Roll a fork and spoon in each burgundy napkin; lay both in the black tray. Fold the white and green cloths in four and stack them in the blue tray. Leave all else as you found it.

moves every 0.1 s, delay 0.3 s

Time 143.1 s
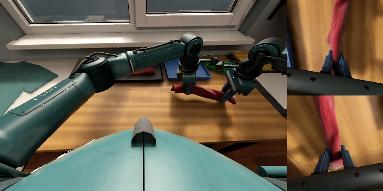C552 R587594325500600502523498597028e629537262 L551594332528596493474501404012e465549309 E500552

hold
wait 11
R497499499500501500504 L497499502500499500504
R494497502501500500500 L494498501
R490495502501501500500 L490496502501500500500
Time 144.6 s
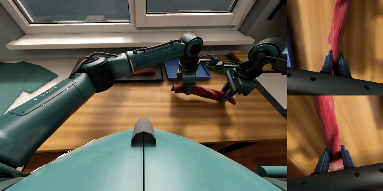C552 R587594325501600502523498597028e629537262 L551594332528596493474501404012e465549309 E500552

R488494501 L488495503
R485492502501503500500 L485493504501500500500
R482491503501503500500 L482491505
R480489506502501500500 L479490503501500501500e480494505
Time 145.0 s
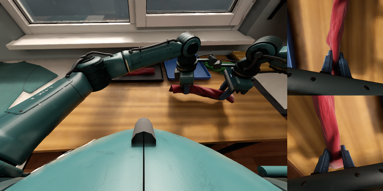C552 R583592326501600503519496598028e628537264 L546592333529596495475503403013e461549311 E500552

R478490507502501500500 L477490503501499500500e476494505
R475492508503501499500 L474494503501498500500
R473496509503500499500 L472497504502498500500
R473498510503499500500 L471499504502498500500
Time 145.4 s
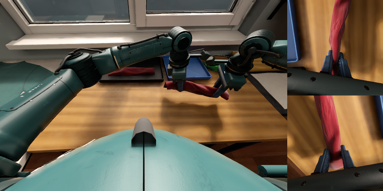C552 R575589328501600505519495598028e626536270 L538589335529596498476505403012e452548313 E500552

R473498510504499500500 L472499504502498500500
R473498510504500500500 L472499504502498500500
R472498509503500500500 L471499503501497500500
R472498510503500500500e484497521 L471499504501497500500
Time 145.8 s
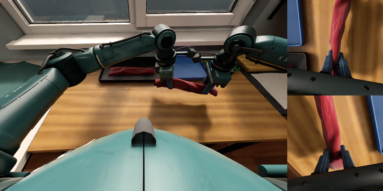C552 R561588331502600509515491598027e620536280 L524588337529596503479509403012e439549313 E500552

R473497510504500500500e484497519 L472498504502498500500
R473497510504499500500e482496519 L472498504502498500500
R472498510503499500500 L472499504502498500500
R472498510503500501500 L471499504502498500500
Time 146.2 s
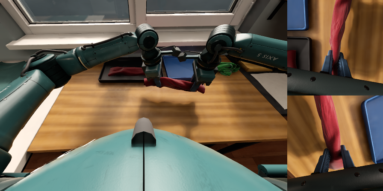C552 R550587334502599512512487598027e613536289 L513587339529595507483512402012e427549312 E500552

R473498510504500501500 L472499504502497500500
R473497510504500500500 L472499504502497500500e476497492
R472498510503500500500 L472499504502498500500e476496491
R472498510503499500500 L472499504501498500500
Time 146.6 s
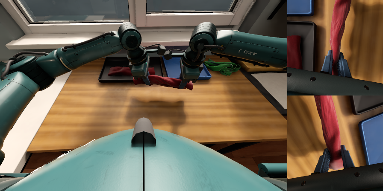C552 R538586338501599516508484598027e605535297 L501586341529595512487516402012e416550309 E500552

R472498510504499501500 L472499504501497500500
R472498510504500501500 L472499504502497500500
R473497511504500501500 L473499505502498500500
R474497514504500501500 L474499508503498500500
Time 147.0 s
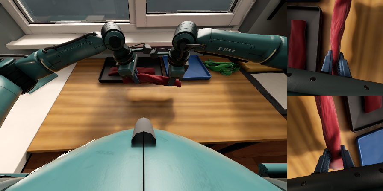C552 R525586342501598520504480598027e595535304 L488586343529594516490519402012e405549304 E500552

R476498517505500501500 L476499512504498500500
R477499519507501501500 L477500514505499500500
R479499519507501501500 L479500515505499500500
R481498517506501501500 L482500513504499500500
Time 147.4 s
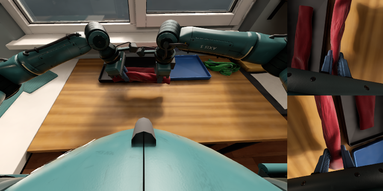C552 R514585347500597525501475597027e585534309 L477585347528593522494525403012e397549299 E500552

R483498516505501501500 L484500512504499500500
R486499513505501501500 L487500510503499500500
R488499511504501501500 L489500508503499500500
R491499509503501501500 L492500506
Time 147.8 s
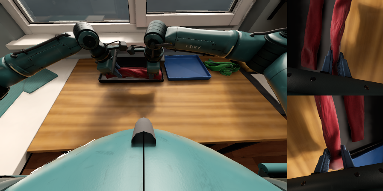C552 R506585354499595532499468595027e577534311 L468585353528592529495532405012e392549295 E500552

R494499506 L494501504501500500500
R497499504502502501500
hold
hold
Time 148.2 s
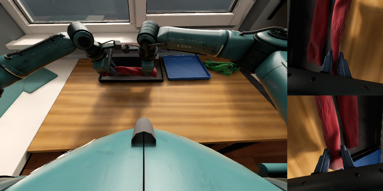C552 R501585357499594535498465594027e573534312 L464585356527591533496535406012e390549294 E500552

L501500499
hold
hold
hold
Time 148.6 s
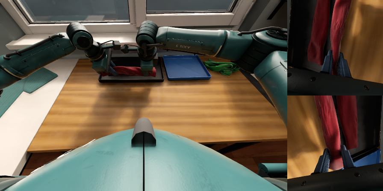C552 R501585357499593536498464593027e572534313 L464585357527590533496535407012e390549293 E500552

hold
hold
hold
hold
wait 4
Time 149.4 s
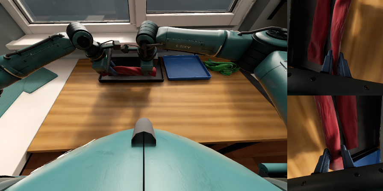C552 R501585358499593536499464593027e572534313 L464585357527590533496535406012e390549293 E500552

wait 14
R500500504 L501501502500500500500
R500500507501502501500 L501502506501500500500
R500501511502502501500 L501503510501500500500
R500502515503502501500 L501503513502500500500
